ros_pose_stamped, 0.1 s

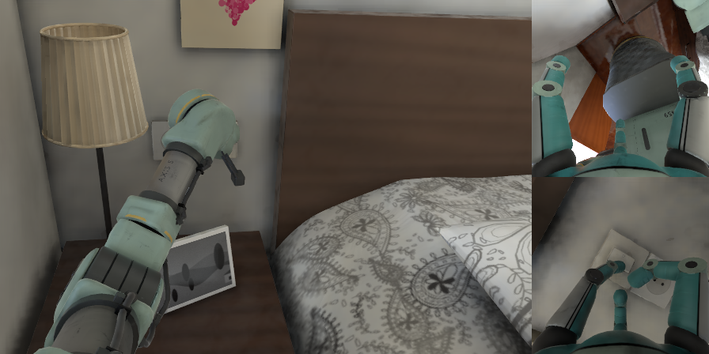R 810 -347 208, 86 -16 -48, 15 99 -6, 10, tips 0 0 147, 17 10 108, -17 10 108. L 313 18 363, 0 0 -100, 0 -100 0, 142, tips 0 82 147, 71 -41 147, -71 -41 147. Camera -26 -278 563, 87 -18 -46, -17 -98 5
right_pose: {position: {x: 0.8096, y: -0.3473, z: 0.2079}, orientation: {x: 0.049, y: 0.860, z: -0.065, w: 0.503}}
right_gripper: {position: 0.0099}
right_thumb: {thumb_x: 0.0000, thumb_y: -0.0001, thumb_z: 0.1466}
right_index: {index_x: 0.0169, index_y: 0.0097, index_z: 0.1081}
right_middle: {middle_x: -0.0168, middle_y: 0.0097, middle_z: 0.1083}
left_pose: {position: {x: 0.3130, y: 0.0183, z: 0.3628}, orientation: {x: -1.000, y: -0.001, z: 0.002, w: 0.000}}
left_gripper: {position: 0.1421}
left_thumb: {thumb_x: 0.0000, thumb_y: 0.0820, thumb_z: 0.1466}
left_index: {index_x: 0.0711, index_y: -0.0410, index_z: 0.1465}
left_middle: {middle_x: -0.0711, middle_y: -0.0410, middle_z: 0.1465}

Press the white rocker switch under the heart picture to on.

right_pose: {position: {x: 0.8158, y: -0.3480, z: 0.2076}, orientation: {x: 0.049, y: 0.860, z: -0.065, w: 0.504}}
right_gripper: {position: 0.0102}
right_thumb: {thumb_x: 0.0000, thumb_y: 0.0000, thumb_z: 0.1468}
right_index: {index_x: 0.0170, index_y: 0.0097, index_z: 0.1080}
right_middle: {middle_x: -0.0169, middle_y: 0.0097, middle_z: 0.1082}
left_pose: {position: {x: 0.3130, y: 0.0184, z: 0.3628}, orientation: {x: -1.000, y: -0.001, z: 0.001, w: 0.000}}
